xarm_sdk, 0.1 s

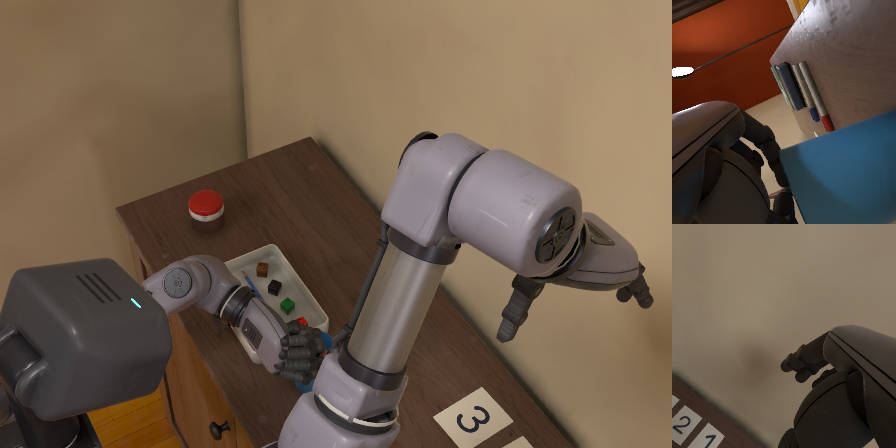R 604 -106 588, 1 2 -100, 100 9 1, 96, tips 15 -12 123, 26 105 124, 5 106 125, -16 106 122, -40 102 103. L 571 240 97, 87 -41 -26, 43 90 0, 0, tips 15 -36 109, 21 -54 110, 5 -45 65, -12 -42 57, -28 -39 52. Base. Camera 145 -460 1257, 36 58 -73, 86 -50 2
right.set_servo_cartesian([603.7, -106.0, 587.8, 179.2, -0.9, 95.2])
right.set_gripper_position(850)
right.move_thumb(15.0, -12.0, 123.1)
right.move_index(25.9, 105.4, 124.4)
right.move_middle(5.0, 106.3, 125.3)
right.move_ring(-16.1, 106.2, 121.7)
right.move_little(-39.7, 102.0, 103.2)
left.set_servo_cartesian([570.8, 240.4, 97.2, 179.8, 74.8, 154.4])
left.set_gripper_position(0)
left.move_thumb(14.8, -35.8, 108.7)
left.move_index(21.5, -53.8, 110.2)
left.move_middle(5.0, -44.6, 64.9)
left.move_ring(-11.7, -42.0, 57.3)
left.move_little(-27.6, -39.4, 51.6)
base.move(0.0, 0.0, 0.0)

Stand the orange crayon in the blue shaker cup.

left.set_servo_cartesian([570.8, 240.5, 97.3, 179.7, 74.8, 154.4])
left.move_thumb(14.8, -34.3, 108.7)
left.move_index(21.4, -55.5, 110.3)
left.move_middle(5.0, -44.6, 64.8)
left.move_ring(-11.6, -42.1, 57.3)
left.move_little(-27.4, -39.5, 51.5)
base.move(0.0, 0.2, 0.0)
